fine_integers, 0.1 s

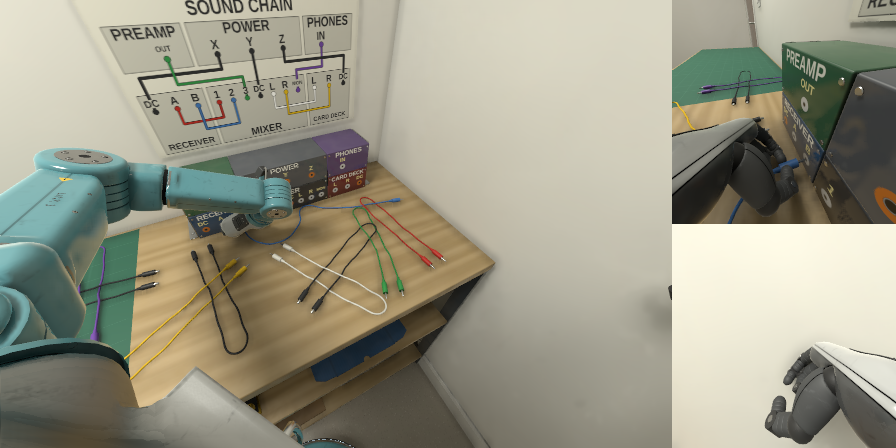R 524 -276 241, 67 47 -58, 71 -63 31, 11, tips 18 29 106, 18 65 107, 6 44 74. L 457 488 21, 45 42 -79, 81 -56 17, 0, tips 19 -38 107, 18 -60 108, 7 -45 62. Base. Head 28 45. Camera 153 38 512, 62 33 -71, 47 -88 0
52428,-27553,24111,-23702,-12989,-13880,1078,1752,2871,10601,1751,6543,10739,626,4354,7426,45686,48792,2123,-24672,-13949,-9542,0,1872,-3814,10725,1822,-5970,10799,652,-4547,6234,0,0,0,4899,7854

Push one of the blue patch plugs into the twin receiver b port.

52423,-27550,24111,-23702,-12990,-13879,1135,1751,2852,10609,1746,6550,10735,622,4342,7475,45840,49044,2129,-24677,-13946,-9552,0,2206,-6503,8308,2425,-3456,8803,655,-4549,6224,1,-1,1,4881,7856
